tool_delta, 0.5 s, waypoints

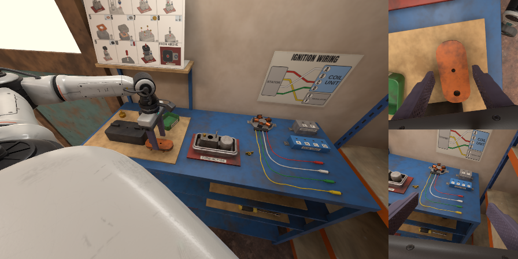R 398 141 -22, 14 50 86, 99 -5 -13, 128. L -155 442 405, 0 100 1, -19 1 -98, 71. Base. Head 42 43. Camera 499, 0 68 73, 100 0 0

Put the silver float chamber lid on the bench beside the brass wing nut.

R500500500 L683469453527511499503 B500500500
